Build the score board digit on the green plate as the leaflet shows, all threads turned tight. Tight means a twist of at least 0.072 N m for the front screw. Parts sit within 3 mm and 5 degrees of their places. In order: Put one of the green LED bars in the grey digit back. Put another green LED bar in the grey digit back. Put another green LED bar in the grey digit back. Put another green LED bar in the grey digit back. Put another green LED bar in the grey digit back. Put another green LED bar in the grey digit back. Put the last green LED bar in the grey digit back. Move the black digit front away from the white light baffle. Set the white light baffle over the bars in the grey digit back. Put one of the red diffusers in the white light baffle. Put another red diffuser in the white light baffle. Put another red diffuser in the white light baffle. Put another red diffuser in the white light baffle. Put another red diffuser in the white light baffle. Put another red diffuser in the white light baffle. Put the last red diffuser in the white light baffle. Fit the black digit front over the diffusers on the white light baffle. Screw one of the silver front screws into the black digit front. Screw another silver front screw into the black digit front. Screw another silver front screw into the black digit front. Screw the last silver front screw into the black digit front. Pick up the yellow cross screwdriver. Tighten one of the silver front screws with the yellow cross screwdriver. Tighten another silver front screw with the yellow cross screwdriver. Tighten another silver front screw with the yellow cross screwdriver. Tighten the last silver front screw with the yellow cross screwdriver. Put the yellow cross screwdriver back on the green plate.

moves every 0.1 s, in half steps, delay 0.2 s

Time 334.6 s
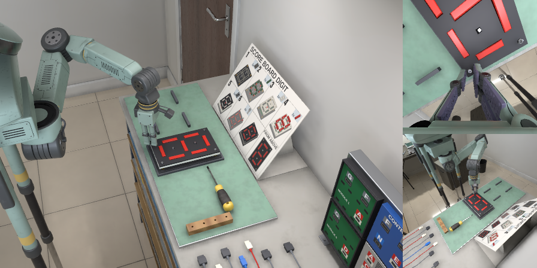C542 R458761534500600500498500400015e382698583

R503500494500376500500e508508503
R504500496500376500500e508508503
R506500497500382500500
R504500499500426500500e500484494
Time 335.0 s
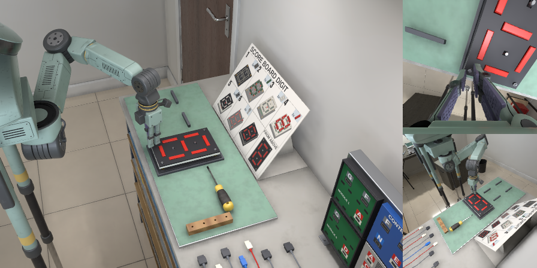C542 R459761533500600500577500436015e383699583

hold
hold
R500500500500500500500
hold
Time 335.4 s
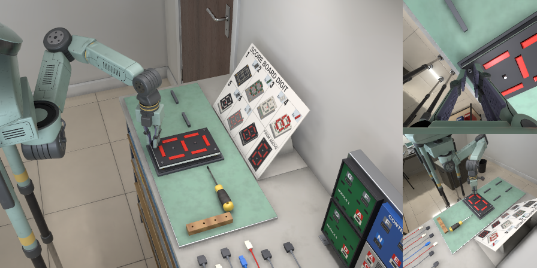C542 R459761533500600500597500475015e384697582

hold
R500500500500500500485
R500502500
hold
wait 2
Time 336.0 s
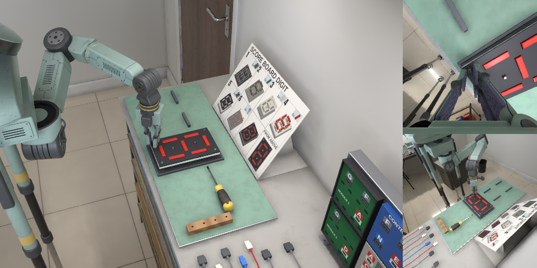C542 R459761533500600500597500475009e384697582

hold
R500502500500508500500
R497502500500550500500
R494500503500596500500
